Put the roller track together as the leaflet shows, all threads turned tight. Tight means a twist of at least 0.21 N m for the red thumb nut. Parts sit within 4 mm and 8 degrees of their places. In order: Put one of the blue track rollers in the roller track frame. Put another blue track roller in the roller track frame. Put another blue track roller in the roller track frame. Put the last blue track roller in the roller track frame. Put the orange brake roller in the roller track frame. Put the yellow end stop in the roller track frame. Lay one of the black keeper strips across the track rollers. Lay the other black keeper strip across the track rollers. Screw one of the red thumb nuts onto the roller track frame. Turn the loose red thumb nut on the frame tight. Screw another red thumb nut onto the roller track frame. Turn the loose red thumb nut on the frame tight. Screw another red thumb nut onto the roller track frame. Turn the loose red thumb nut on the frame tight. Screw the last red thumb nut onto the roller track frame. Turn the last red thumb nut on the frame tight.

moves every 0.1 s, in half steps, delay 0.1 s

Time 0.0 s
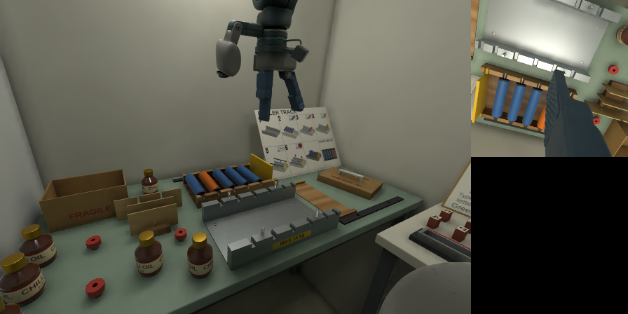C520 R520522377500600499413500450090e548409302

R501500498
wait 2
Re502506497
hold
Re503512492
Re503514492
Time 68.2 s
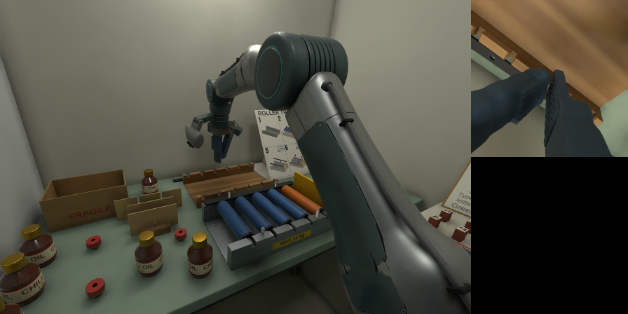C520 R484573438497598520450516415003e524501340

R470516561523400484500
R470524561525400487500
R475538550523414491500
R482550536517438496500
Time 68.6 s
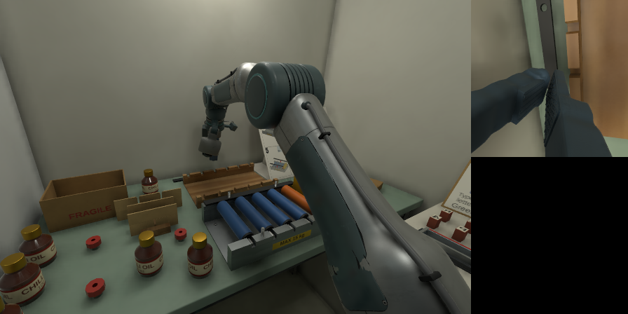C520 R478577452489595530524532408003e522508346

R490544520510466499500
R497520508504488500500
hold
R499500497502500501500
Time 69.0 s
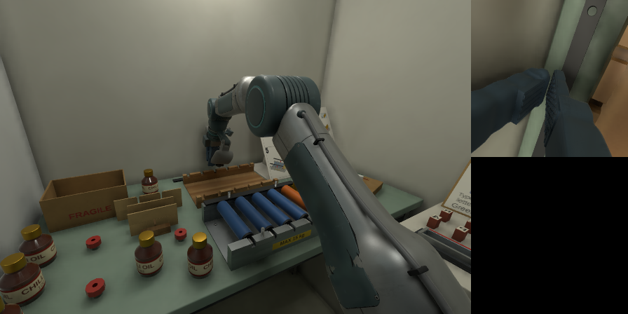C520 R476584456483593533544537418003e523511348

hold
hold
R501502498
R501516498
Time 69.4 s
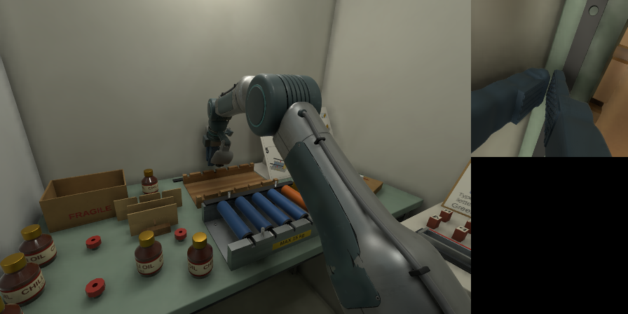C520 R476584456482593533544538418003e523510348

R503530499
R503536499
R501532498
R499526497
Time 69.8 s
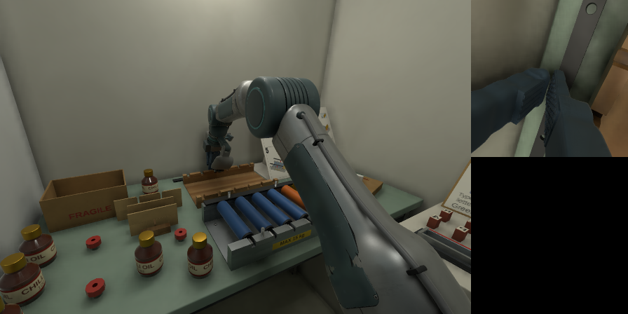C520 R476591456482593533544538418003e523512349

R499518497
R501508498
hold
hold
R490508489497500498500
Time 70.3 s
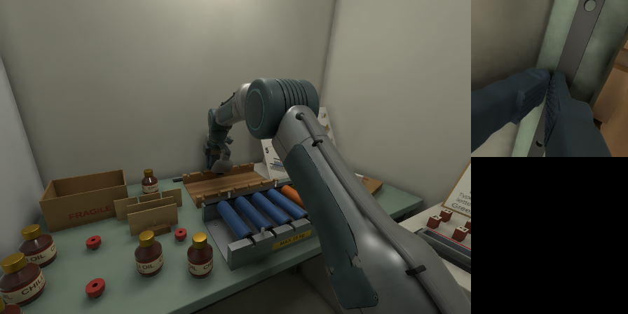C520 R476592456482593533543538418003e522512349

R478508479493500496500
R471508472492500495500
R472508473491500496500
R483506482
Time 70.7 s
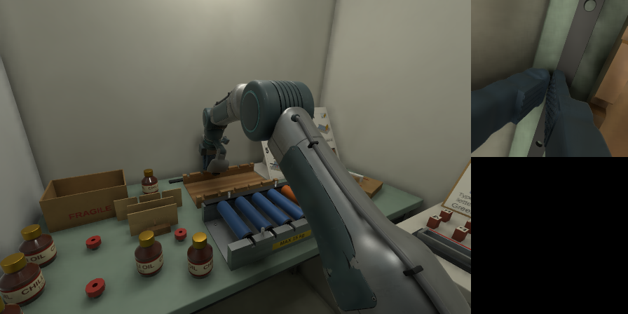C520 R471593452485594529544533417003e519513348

hold
R500506496
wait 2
R500496500502500501500
R497488505508500503500
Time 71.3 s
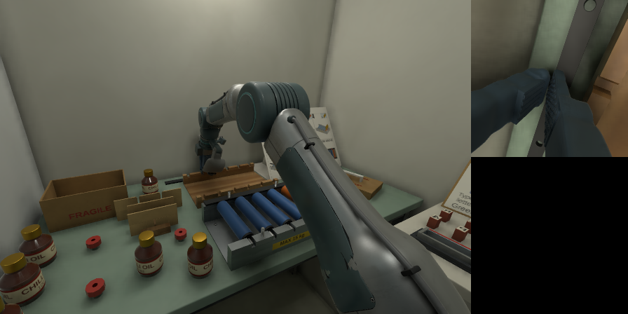C520 R470592451485595528545532416003e519513348

R491486513518500509500
R489494517523500512500
R492506516521500511500
R493514510515500510500
